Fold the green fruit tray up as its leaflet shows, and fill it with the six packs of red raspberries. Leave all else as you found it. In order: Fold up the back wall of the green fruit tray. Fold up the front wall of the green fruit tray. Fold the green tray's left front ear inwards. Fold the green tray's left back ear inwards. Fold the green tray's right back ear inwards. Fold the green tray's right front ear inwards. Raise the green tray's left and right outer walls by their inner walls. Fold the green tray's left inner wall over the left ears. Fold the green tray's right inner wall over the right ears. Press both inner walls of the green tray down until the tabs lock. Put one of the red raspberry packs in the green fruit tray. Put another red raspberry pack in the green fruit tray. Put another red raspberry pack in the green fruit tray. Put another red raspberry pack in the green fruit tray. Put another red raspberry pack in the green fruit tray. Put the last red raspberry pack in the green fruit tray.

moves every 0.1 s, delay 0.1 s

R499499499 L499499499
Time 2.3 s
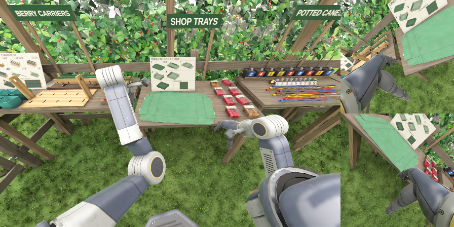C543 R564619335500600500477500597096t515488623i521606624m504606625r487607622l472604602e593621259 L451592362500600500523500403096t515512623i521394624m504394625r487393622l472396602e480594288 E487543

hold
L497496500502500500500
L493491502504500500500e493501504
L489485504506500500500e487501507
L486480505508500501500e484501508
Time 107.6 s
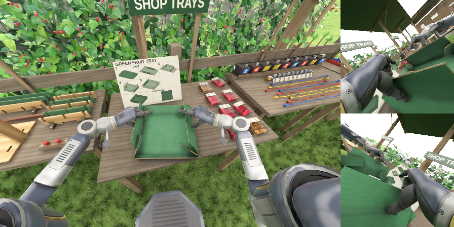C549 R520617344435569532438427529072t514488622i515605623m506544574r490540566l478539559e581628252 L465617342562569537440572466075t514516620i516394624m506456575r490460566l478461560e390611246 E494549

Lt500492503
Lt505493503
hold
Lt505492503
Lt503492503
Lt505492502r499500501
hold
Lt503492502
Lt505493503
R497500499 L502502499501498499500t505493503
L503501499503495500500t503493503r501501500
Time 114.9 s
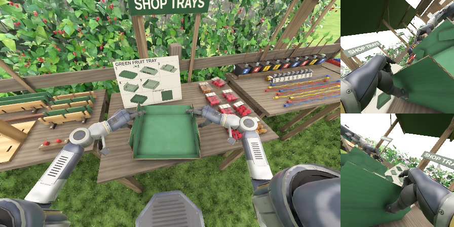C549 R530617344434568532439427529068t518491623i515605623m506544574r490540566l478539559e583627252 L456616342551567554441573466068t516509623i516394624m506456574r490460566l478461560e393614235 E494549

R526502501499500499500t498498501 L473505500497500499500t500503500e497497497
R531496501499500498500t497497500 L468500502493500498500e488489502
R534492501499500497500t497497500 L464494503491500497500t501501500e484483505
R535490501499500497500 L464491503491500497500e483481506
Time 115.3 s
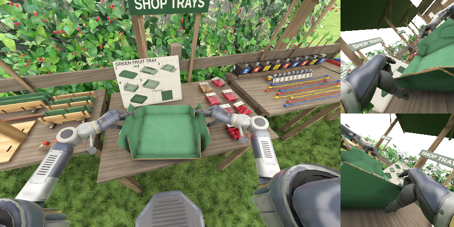C549 R544617345436570531437429530072t516488623i515605623m506544574r490540566l478539559e590624252 L440617342553570548443571459071t515512623i516394624m506457574r490460566l478461560e389610234 E494549

R524493500499500498500 L475494501494500498500
R510497500 L490497500497500500500
hold
hold
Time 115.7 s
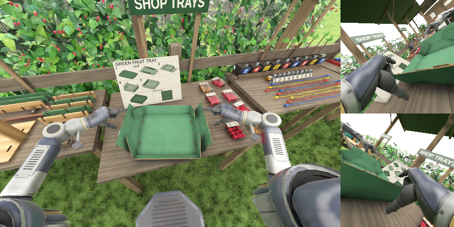C549 R551615345437571531436430531072t515488623i515605623m506544574r490540566l478539559e594621253 L434615342554572543444569455071t515512623i516394624m506457574r490460566l478461560e386606235 E494549

hold
hold
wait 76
R500497499499500498500 L500500500500499500500
R497481500497501493500e518485506 L500499507496498501500
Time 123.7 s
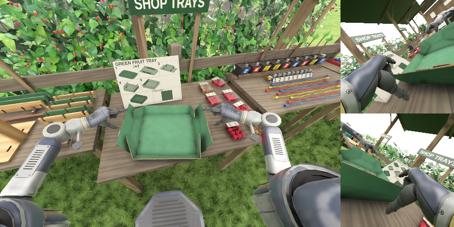C549 R551615345438572530435431531072t515488623i515605623m506544574r490540566l478539559e594621253 L434615343554572544444569454071t515512623i516394624m506457574r490460566l478461560e386606235 E494549

R494465499494502488500 L500498515492497502500
R490463496492502485500 L500497519491496503500
R486470492492503485500 L501497519491495503500
R480483483492504486500 L500497519491495503500
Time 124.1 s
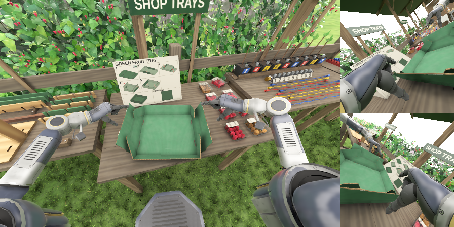C549 R547601344456587523423450540072t515488623i515605623m506544574r490540566l478539559e607607259 L434615350549579536445560443071t515512623i516394624m506457574r490460566l478461560e380598243 E494549

R474495474492504487500e517477504 L500497518491496503500e490474523
R471503470491504487500e515477504 L501496518491496503500e491473524
R470507468491504487500 L500496518491495503500e494474524
R470508468491505487500 L500497519492495503500e496474524
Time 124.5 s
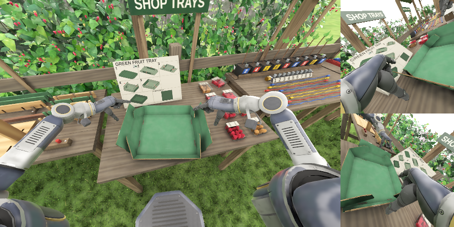C549 R537601333474595514418470549072t515488623i515605623m506544574r490540566l478539559e613600261 L434614358544585528446550433071t515512623i516394624m506457574r490460566l478461560e377589251 E494549

R470508468490505487500 L500497519492495503500
R469508468490505487500 L500497519491496502500
R469508468491505486500 L501497519491496502500
R469508468491505487500 L501497519491495503500
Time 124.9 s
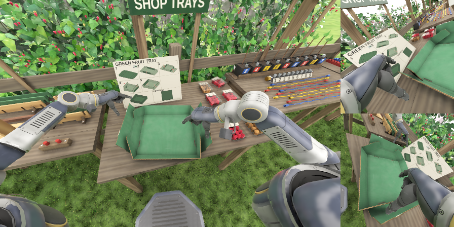C549 R523606317498600500419499559072t515488623i515605623m506544574r490540566l478539559e614584279 L434613367538591517450536422071t515512623i516394624m506457574r490460566l478461560e377576265 E494549

R469509467490505487500 L500497518491495503500
R469509467490505487500 L500497518491496503500e510479526
R471508470491504488500 L500497518492496503500e511479524
R483504482495503492500 L501498510
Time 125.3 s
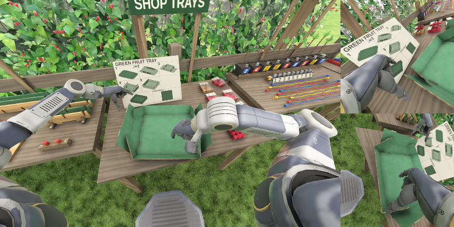C549 R510610302518597486425523562072t515488623i515605623m506544574r490540566l478539559e597572305 L433613375533594507454523414071t515512623i516394624m506457574r490460566l478461560e381566276 E494549

R495501493 L501498502499499501500
hold
R501499498
hold
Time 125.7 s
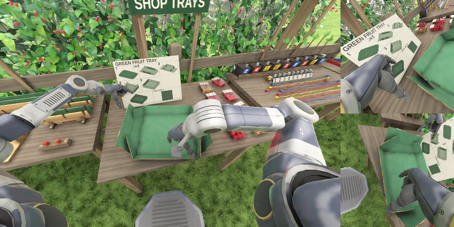C549 R509610301520597484427526563072t515488623i515605623m506544574r490540566l478539559e593570308 L434612376532594506454521414071t515512623i516394624m506457574r490460566l478461560e382565277 E494549

hold
hold
R500500499
R500500499
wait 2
